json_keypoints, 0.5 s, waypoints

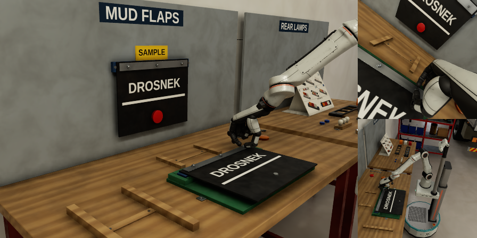R 594 234 43, 0 0 -100, 100 -1 0, 2, tips 24 50 155, 25 84 157, 9 61 105, -14 57 93, -31 56 84. Base. Camera -100 1319 460, 68 -70 -23, -71 -70 1
{"arm": {"points": [593.7, 233.5, 163.1, 583.3, 233.9, 43.0, 605.1, 233.8, 43.1], "thumb": [24.0, 49.6, 155.1], "index": [25.3, 84.0, 156.6], "middle": [9.1, 61.4, 104.9], "ring": [-14.1, 57.3, 93.4], "little": [-30.6, 55.9, 84.4]}, "base": [0.0, 0.0, 0.000]}

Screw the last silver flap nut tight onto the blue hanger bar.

{"arm": {"points": [593.8, 231.6, 162.1, 584.3, 232.3, 42.0, 604.3, 232.1, 42.1], "thumb": [24.0, 54.6, 154.1], "index": [25.3, 79.0, 156.6], "middle": [9.0, 61.9, 105.2], "ring": [-14.1, 57.4, 93.6], "little": [-29.7, 55.8, 83.9]}, "base": [0.2, 0.0, 0.000]}
